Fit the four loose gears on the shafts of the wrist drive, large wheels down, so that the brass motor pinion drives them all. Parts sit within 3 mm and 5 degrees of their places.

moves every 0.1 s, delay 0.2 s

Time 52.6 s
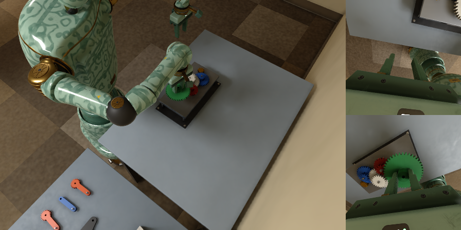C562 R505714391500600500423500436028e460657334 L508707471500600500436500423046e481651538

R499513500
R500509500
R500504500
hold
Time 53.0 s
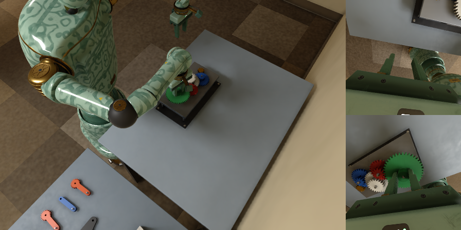C562 R505720391500600500423500436028e460661334 L508707471500600500436500423046e481651538

hold
R499501500500500500514
hold
hold
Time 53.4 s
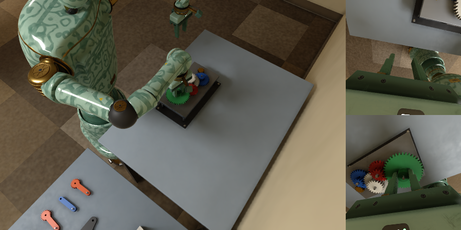C562 R505721391500600500423500436039e460661334 L508707471500600500436500423046e481651538

hold
R500498500
R500493500
R499486500500500500505
R494473500
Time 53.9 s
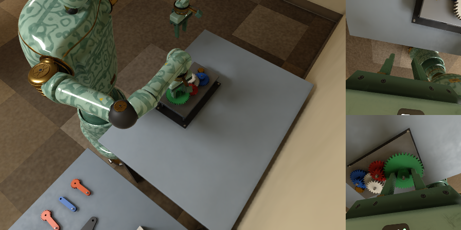C562 R505720391500600500423500436042e460660334 L508707471500600500436500423046e481651538

R489463498500500500517
R478459496
R469461494500500500512
R467465494
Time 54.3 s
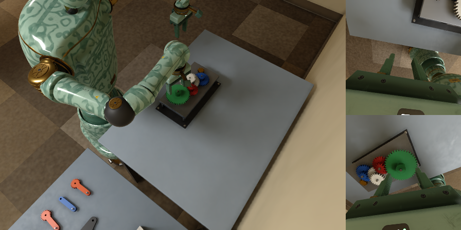C562 R500707390500600500423500436064e458652332 L508707471500600500436500423046e481651538

R471472494500500500504
R480481496
R488488498
R494494499
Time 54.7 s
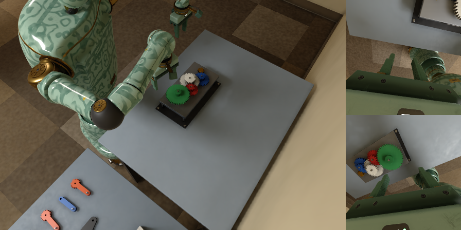C562 R488694388501600500423501436080e452645326 L508707471500600500436500423046e481651538

hold
hold
hold
hold
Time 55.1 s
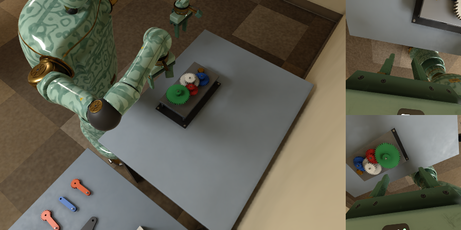C562 R487693388500600500423500436080e451644325 L508707471500600500436500423046e481651538

hold
hold
hold
hold
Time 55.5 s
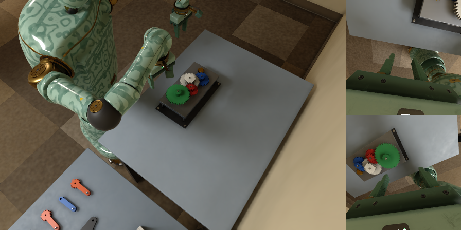C562 R487693388500600500423500436080e452644325 L508707471500600500436500423046e481651538

hold
hold
hold
hold
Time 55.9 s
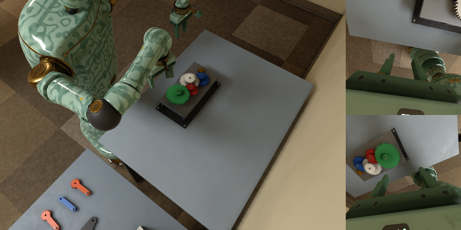C562 R487693388500600500423500436080e452644325 L508707471500600500436500423046e481651538

done
